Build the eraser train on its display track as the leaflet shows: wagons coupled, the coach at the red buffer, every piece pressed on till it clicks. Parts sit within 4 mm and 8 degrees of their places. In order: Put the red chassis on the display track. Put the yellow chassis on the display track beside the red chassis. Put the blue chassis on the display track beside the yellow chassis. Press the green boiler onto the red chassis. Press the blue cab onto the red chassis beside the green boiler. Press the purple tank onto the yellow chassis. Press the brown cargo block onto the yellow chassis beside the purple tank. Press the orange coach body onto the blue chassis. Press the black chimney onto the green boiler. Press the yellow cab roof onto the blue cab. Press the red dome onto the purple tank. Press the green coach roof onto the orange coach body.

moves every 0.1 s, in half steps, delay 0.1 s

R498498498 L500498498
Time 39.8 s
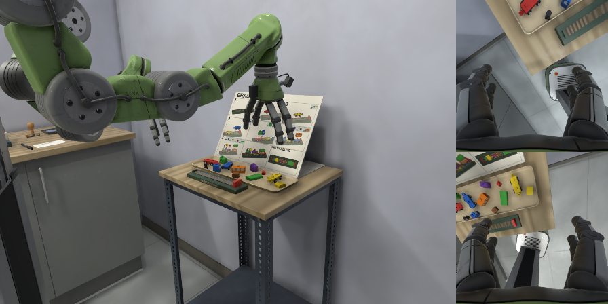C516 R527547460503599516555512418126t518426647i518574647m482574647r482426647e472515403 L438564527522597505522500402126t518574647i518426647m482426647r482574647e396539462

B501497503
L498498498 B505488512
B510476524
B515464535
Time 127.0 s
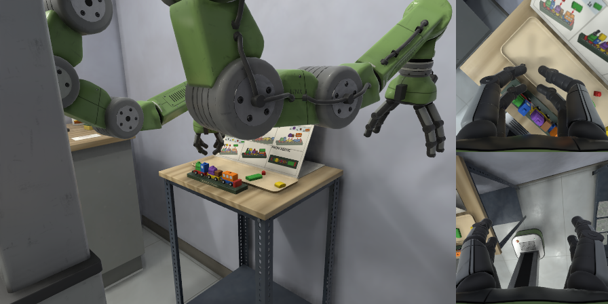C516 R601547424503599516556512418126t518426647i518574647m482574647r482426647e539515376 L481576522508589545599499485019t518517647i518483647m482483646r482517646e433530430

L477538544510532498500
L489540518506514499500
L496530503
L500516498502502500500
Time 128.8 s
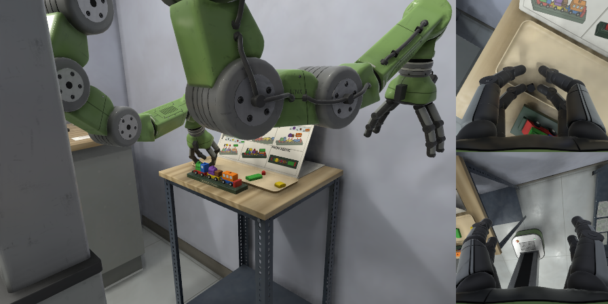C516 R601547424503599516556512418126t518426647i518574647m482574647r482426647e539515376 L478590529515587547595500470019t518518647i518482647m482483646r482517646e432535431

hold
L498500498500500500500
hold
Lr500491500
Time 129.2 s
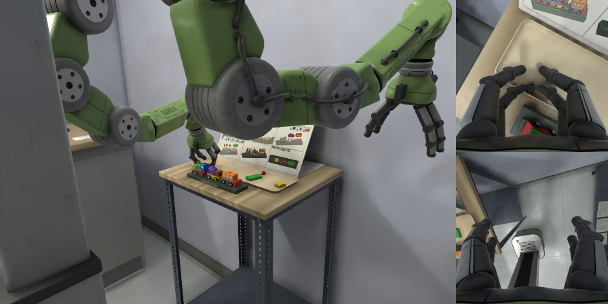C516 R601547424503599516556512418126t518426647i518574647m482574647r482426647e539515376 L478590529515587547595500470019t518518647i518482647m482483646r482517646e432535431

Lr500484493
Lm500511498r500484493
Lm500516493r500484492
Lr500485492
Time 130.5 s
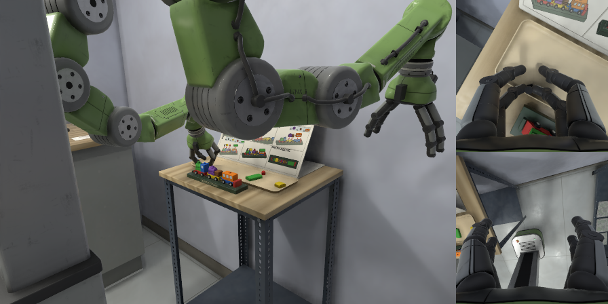C516 R601547424503599516556512418126t518426647i518574647m482574647r482426647e539515376 L478590529515587547595500470019t518518647i518482647m482485646r482507643e432535431

hold
L500498498
hold
L498496498
L498488498
L498476498
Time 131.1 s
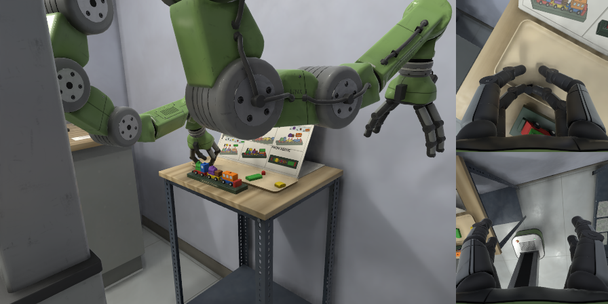C516 R601547424503599516556512418126t518426647i518574647m482574647r482426647e539515376 L478590529515587547595500470019t518518647i518482647m482485646r482507643e432535431

L499458496500496500500
L497444492500490500500
L492440477498474500500
L488446461498458500500
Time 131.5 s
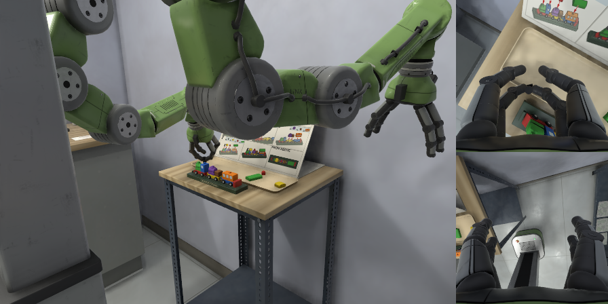C516 R601547424503599516556512418126t518426647i518574647m482574647r482426647e539515376 L478581527512587548597500475019t518518647i518482647m482484646r482507643e432532430

L486462452498448502500
L484484450496442503500
L484496452496444501500
L487500457496450501500
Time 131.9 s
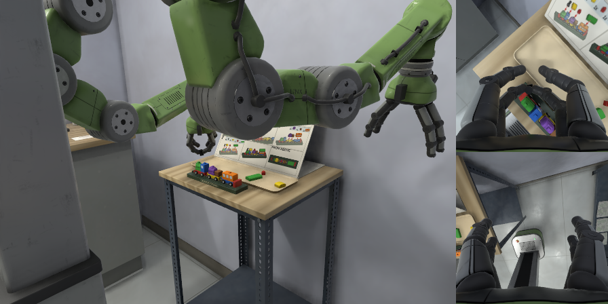C516 R601547424503599516556512418126t518426647i518574647m482574647r482426647e539515376 L474574517493588548599500513019t518518647i518482647m482484646r482506643e432531427

L489502467496460501500
L490506477498472500500
L494508485498486500500
L497508492
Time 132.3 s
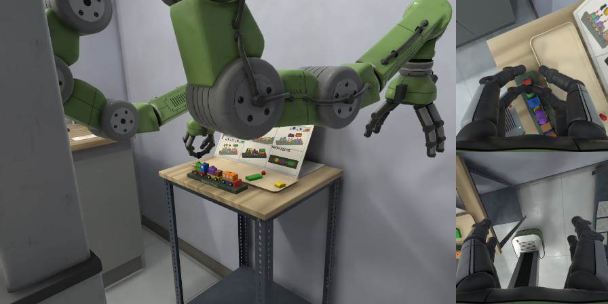C516 R601547424503599516556512418126t518426647i518574647m482574647r482426647e539515376 L472575511482588543593500538019t518518647i518482647m482484646r482506643e433530427

L498506498
hold
hold
L500500498
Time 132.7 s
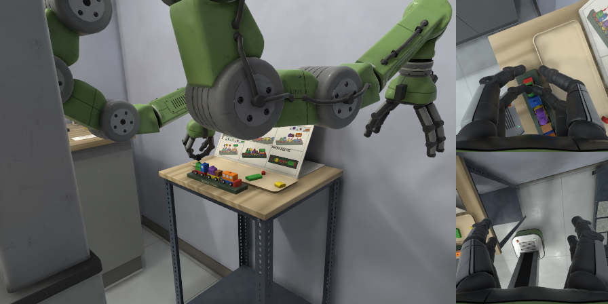C516 R601547424503599516556512418126t518426647i518574647m482574647r482426647e539515376 L472576511482589542592501538019t518518647i518482647m482484646r482506643e433531427

hold
hold
L498502500500492500500
L496504499498484498500
L498506498
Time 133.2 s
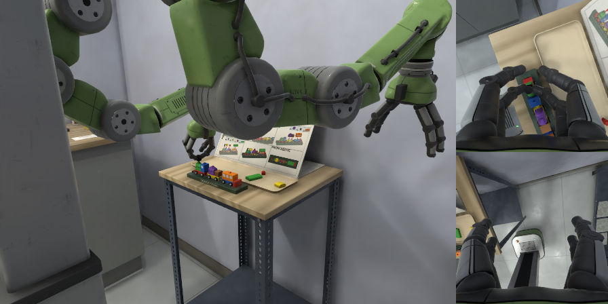C516 R601547424503599516556512418126t518426647i518574647m482574647r482426647e539515376 L472577511480589541590501543019t518518647i518482647m482484646r482506643e434530428

L498506498
L498506500
L498510498
L498512498
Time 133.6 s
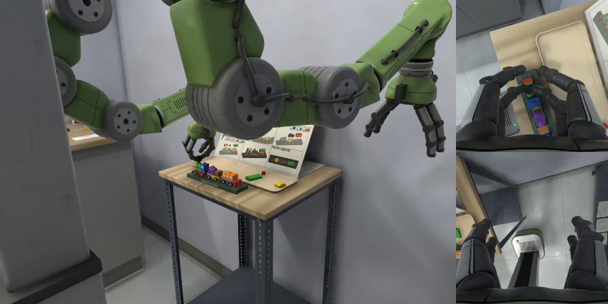C516 R601547424503599516556512418126t518426647i518574647m482574647r482426647e539515376 L472578511479589540589500545019t518518647i518482647m482484645r482506642e434531428

L498516498
L498518498
L498520498
hold
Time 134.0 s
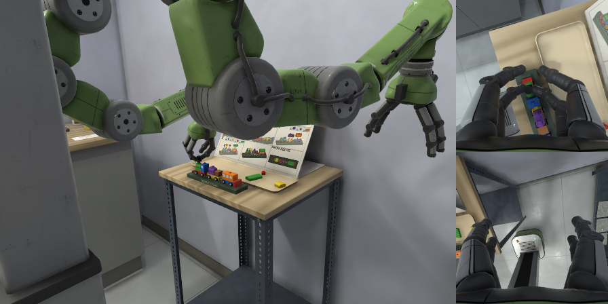C516 R601547424503599516556512418126t518426647i518574647m482574647r482426647e539515376 L472578511480589541589500545019t518518647i518482647m482484645r482505641e434531429

L495518497
hold
hold
L495508497
L495500497
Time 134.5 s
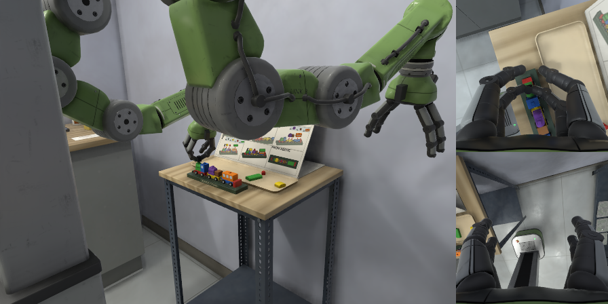C516 R601547424503599516556512418126t518426647i518574647m482574647r482426647e539515376 L472578511479589540590501545019t518518647i518482647m482484645r482505642e434531429

L495498497
hold
hold
L498500498
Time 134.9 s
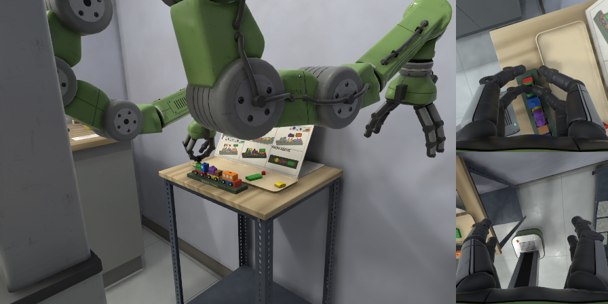C516 R601547424503599516556512418126t518426647i518574647m482574647r482426647e539515376 L472578511479589540590501545019t518518647i518482647m482484645r482506642e434531428

L498504498
hold
L498506498
hold
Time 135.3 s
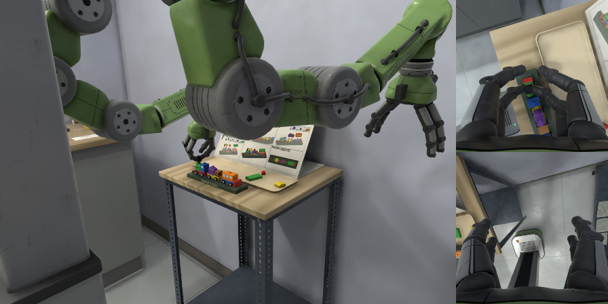C516 R601547424503599516556512418126t518426647i518574647m482574647r482426647e539515376 L472578511479589540590500545019t518518647i518482647m482484645r482506642e434531428

hold
hold
L498502498
hold
L498502498
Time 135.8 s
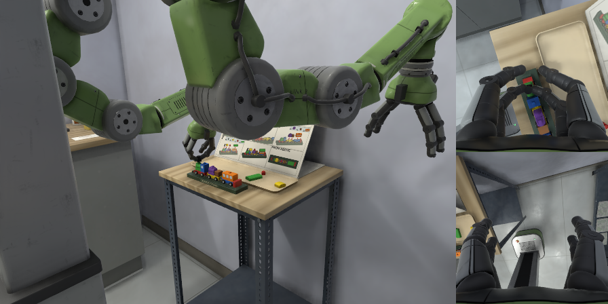C516 R601547424503599516556512418126t518426647i518574647m482574647r482426647e539515376 L472578511479589540589501545019t518518647i518482647m482484645r482506642e434531428

L495500497
hold
L496498501
L498500502
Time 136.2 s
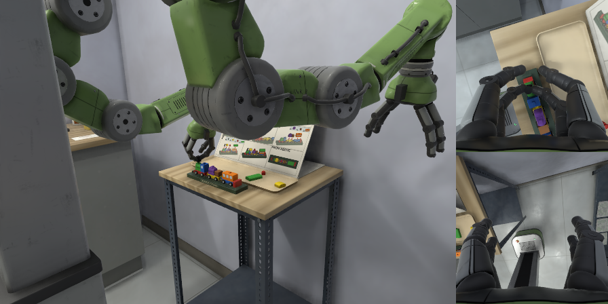C516 R601547424503599516556512418126t518426647i518574647m482574647r482426647e539515376 L472578511479589540590501545019t518518647i518482647m482484645r482506642e434531428

L498502500
L498504500
L498506498
L498506498
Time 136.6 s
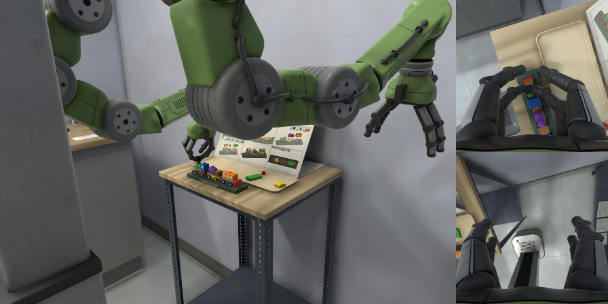C516 R601547424503599516556512418126t518426647i518574647m482574647r482426647e539515376 L472578511479589540590501545019t518518647i518482647m482484645r482505642e434531428

L498508498
hold
L498508500
L498506500
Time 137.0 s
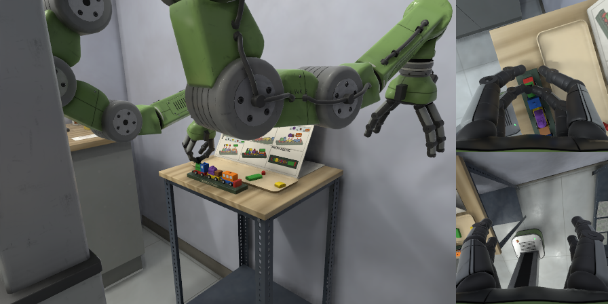C516 R601547424503599516556512418126t518426647i518574647m482574647r482426647e539515376 L472579511479589540589501545019t518518647i518482647m482484645r482505642e434531428

L498508498
L498508498498500502500
L498510500496500503500
L498512500494500503500
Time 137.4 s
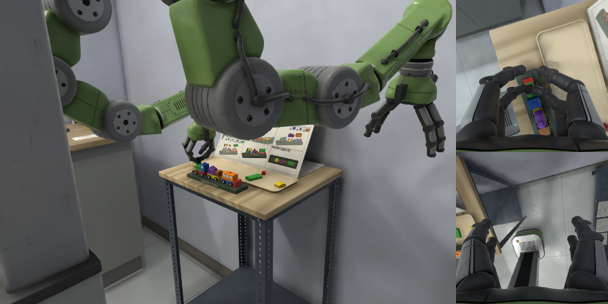C516 R601547424503599516556512418126t518426647i518574647m482574647r482426647e539515376 L472579511478589539590502545019t518518647i518482647m482484645r482505642e435531429

L498512498494500503500
L498512498494500503500
L496512499492500503500
L495512497492500503500
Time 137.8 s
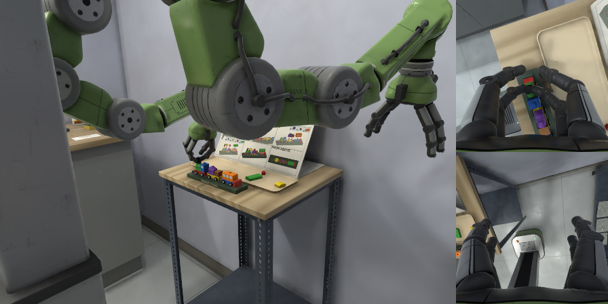C516 R601547424503599516556512418126t518426647i518574647m482574647r482426647e539515376 L472579511477590536589506544019t518518647i518482647m482484645r482505642e436530431

L498500500502500500500
L498500500506500497500
L498500498
hold
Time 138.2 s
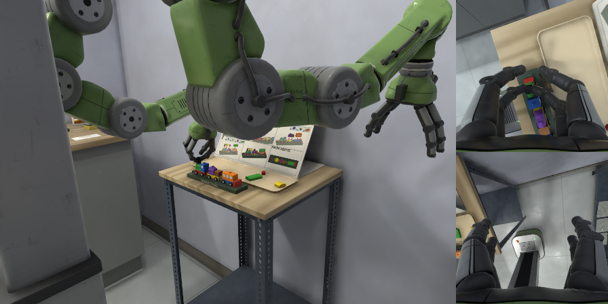C516 R601547424503599516556512418126t518426647i518574647m482574647r482426647e539515376 L472579511477590536589505544019t518518647i518482647m482484645r482505642e436530431

hold
Lm500507497r500496498
Lm500494500r500510501
Lm500491500
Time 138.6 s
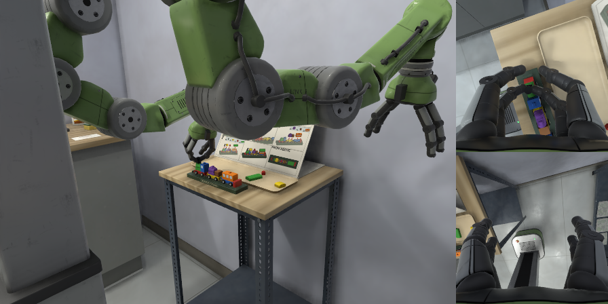C516 R601547424503599516556512418126t518426647i518574647m482574647r482426647e539515376 L472579511477590536589505544019t518518647i518482647m482483645r482506642e436530430

Lm500489500r500509500
Lm500493501r500512502
Lm500502501r500507503
Lm500506501r500504503
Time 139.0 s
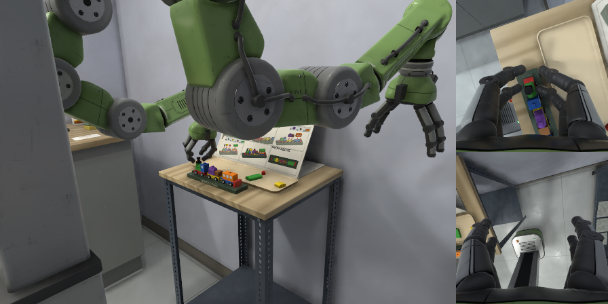C516 R601547424503599516556512418126t518426647i518574647m482574647r482426647e539515376 L472579511477590536589505544019t518518647i518482647m482474645r482518643e436530430

Lr500500502
hold
Lr500499501
hold
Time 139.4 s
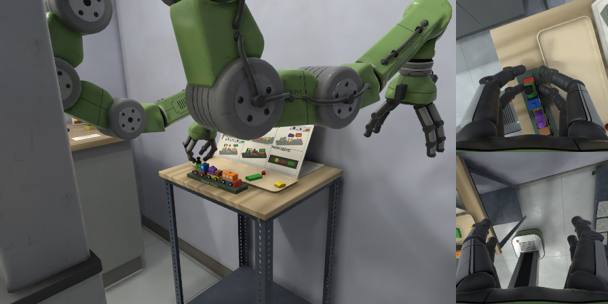C516 R601547424503599516556512418126t518426647i518574647m482574647r482426647e539515376 L472579511477590536589505544019t518518647i518482647m482480646r482520647e436530430

hold
L500486498t500507500i500493500m500496500r500504500
L506472497t500509500i500491500m500493500r500507500
L524464486
L547464476502498500500
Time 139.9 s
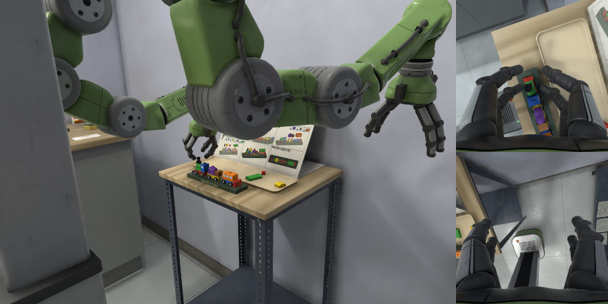C516 R601547424503599516556512418126t518426647i518574647m482574647r482426647e539515376 L474574510477590536589505544035t518526647i518475647m482475646r482525647e437528431

L573476464504496501500
L591488458504496501500
L598496452504498499500
L598498452504498499500
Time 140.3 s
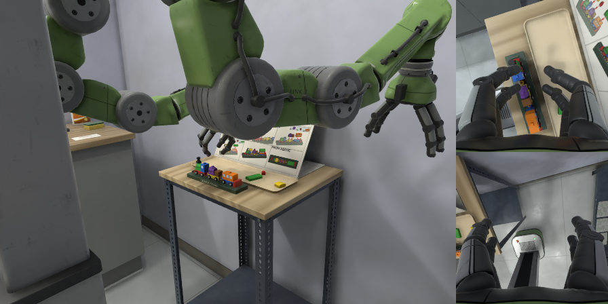C516 R601547424503599516556512418126t518426647i518574647m482574647r482426647e539515376 L493571502476589539588504547037t518527647i518473647m482473646r482527647e445526433

L596500453504498499500
L596500453506496499500
L598498452
L598500452504498497500
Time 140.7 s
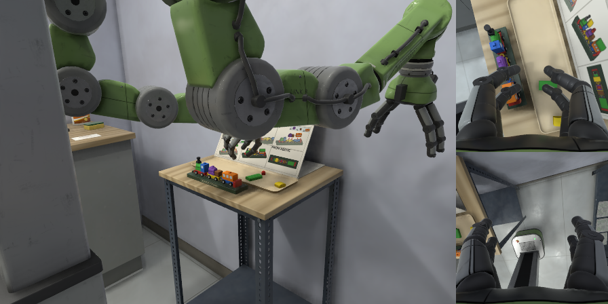C516 R601547424503599516556512418126t518426647i518574647m482574647r482426647e539515376 L514571492474587541587503549037t518527647i518473647m482473646r482527647e460523434

L596504453504498497500
L592514455504498497500
L579530461504498497500
L560544470
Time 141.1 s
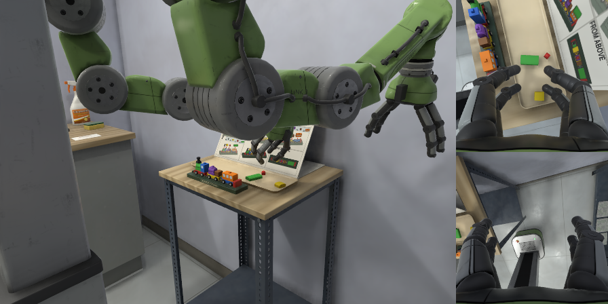C516 R601547424503599516556512418126t518426647i518574647m482574647r482426647e539515376 L534575482473586544586501551037t518527647i518473647m482473646r482527647e476519433

L532548483501500496500
L509544495
L498532500
L496516501
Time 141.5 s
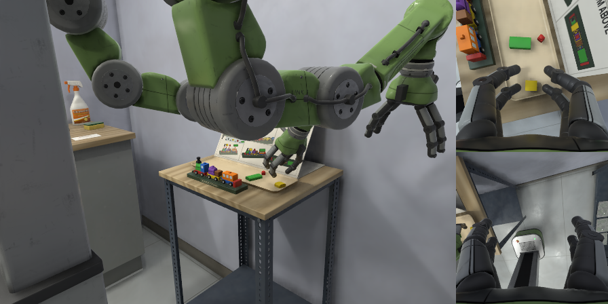C516 R601547424503599516556512418126t518426647i518574647m482574647r482426647e539515376 L539584480473585544586500551037t518527647i518473647m482473646r482527647e481521432

L496506501
hold
hold
L496500501
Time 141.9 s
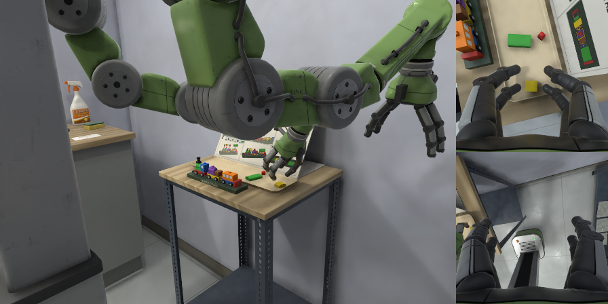C516 R601547424503599516556512418126t518426647i518574647m482574647r482426647e539515376 L539585480474586544586500551037t518527647i518473647m482473646r482527647e480522432

hold
L496498501
hold
hold
L496508501
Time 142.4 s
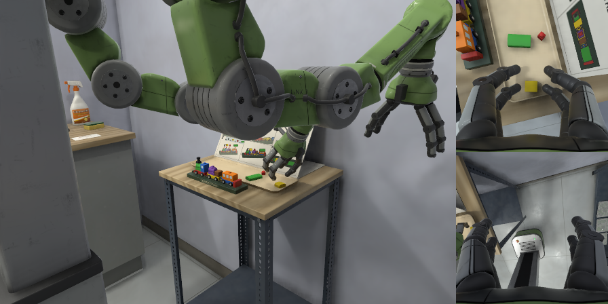C516 R601547424503599516556512418126t518426647i518574647m482574647r482426647e539515376 L538585480474586544586500551037t518527647i518473647m482473646r482527647e480522432

L494518501
L494522501
L496520499
L498514498
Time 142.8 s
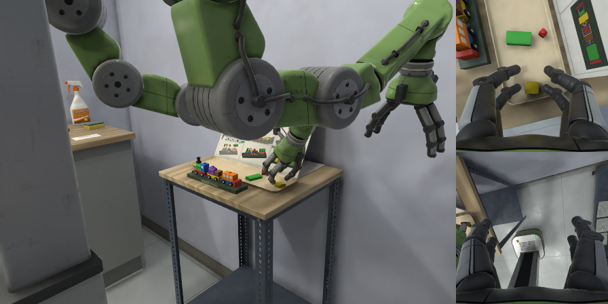C516 R601547424503599516556512418126t518426647i518574647m482574647r482426647e539515376 L538589480474586544586500551037t518527647i518473647m482473646r482527647e480523433

L496508499
L496502501
hold
hold
Lm500509500r500491500
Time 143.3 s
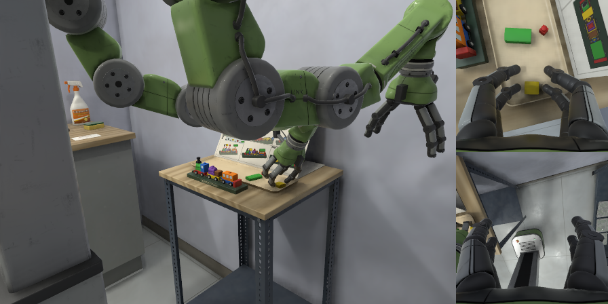C516 R601547424503599516556512418126t518426647i518574647m482574647r482426647e539515376 L538591480474586544586500551037t518527647i518473647m482473646r482527647e480524433

Lm500514497r500485496
Lm500516495r500483495
Lm500516494r500484494
Lm500516494r500484494
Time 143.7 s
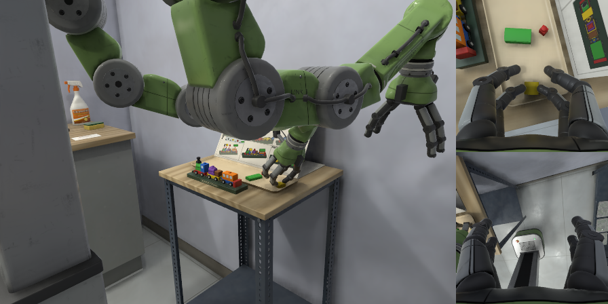C516 R601547424503599516556512418126t518426647i518574647m482574647r482426647e539515376 L538590480474586544586499551037t518527647i518473647m482483644r482515644e480524433

Lm500516493r500484493
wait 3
L498488498
L496474501
L490454504
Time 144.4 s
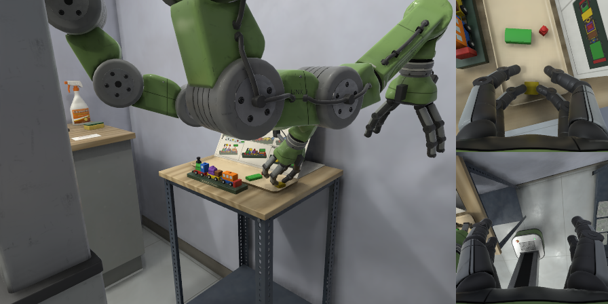C516 R601547424503599516556512418126t518426647i518574647m482574647r482426647e539515376 L538589480474586544586500551037t518527647i518473647m482484644r482516644e480523433

L479440507500498500500
L454436515500494500500
L429444525498490500500
L412460532498490500500
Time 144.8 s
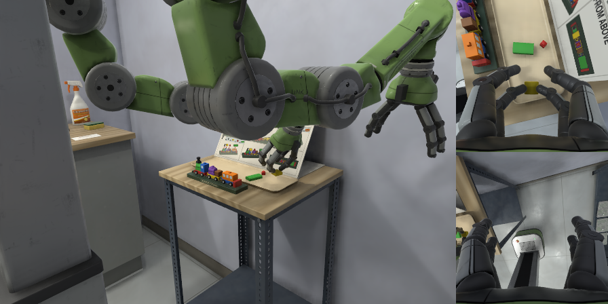C516 R601547424503599516556512418126t518426647i518574647m482574647r482426647e539515376 L532577482474586544585499553037t518527647i518473647m482484644r482516644e472522433

L406476535498488500500
L404488535498488500500
L405494537498488500500
Re502502502 L403498537498488500500e442504503
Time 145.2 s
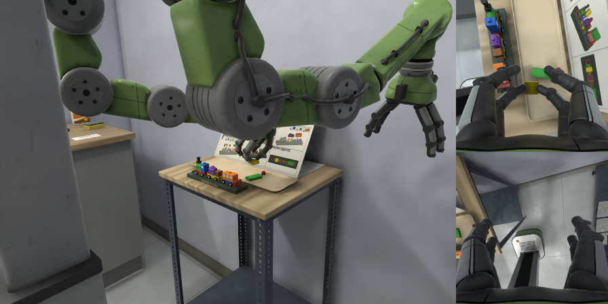C516 R601547424503599516556512418126t518426647i518574647m482574647r482426647e539515376 L513572490472587540581499559037t518527647i518473647m482484644r482516644e458525433

L402500536498488500500
L402500536498488500500
L404500535498488498500
L412498532498488498500
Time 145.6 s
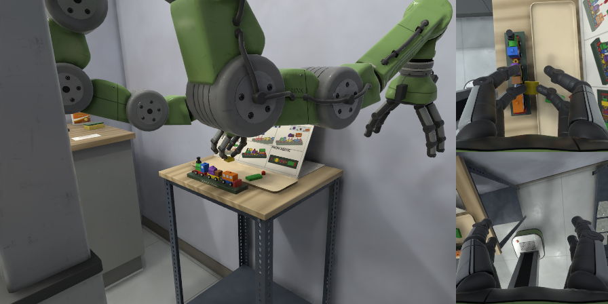C516 R601547424503599516556512418126t518426647i518574647m482574647r482426647e539515376 L492572498470588536575499566037t518527647i518473647m482484644r482516644e446526432

L421500528498490500500
L439502522500492502500
L456506515500494500500
L477508508
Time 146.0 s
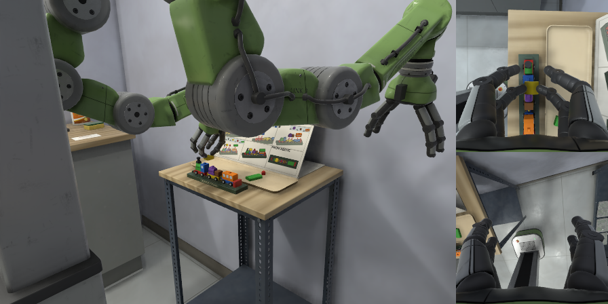C516 R601547424503599516556512418126t518426647i518574647m482574647r482426647e539515376 L477573503469589533571499571037t518527647i518473647m482484644r482516644e440528431

L492506501
L498504500
L498504498500500502500
hold
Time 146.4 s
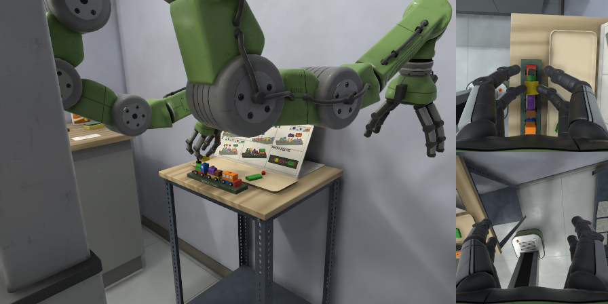C516 R601547424503599516556512418126t518426647i518574647m482574647r482426647e539515376 L476574504468589532570499571037t518527647i518473647m482484644r482516644e439528431

hold
hold
L498504498498500498500
L498508498497500496500
L498508500
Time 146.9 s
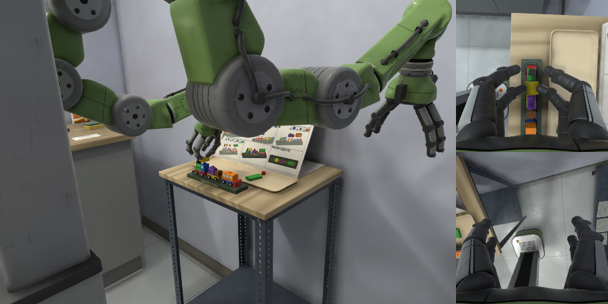C516 R601547424503599516556512418126t518426647i518574647m482574647r482426647e539515376 L476575504469590531570500571037t518527647i518473647m482484644r482516644e439529431

L498508500
L498508498
L498508498
L498510498
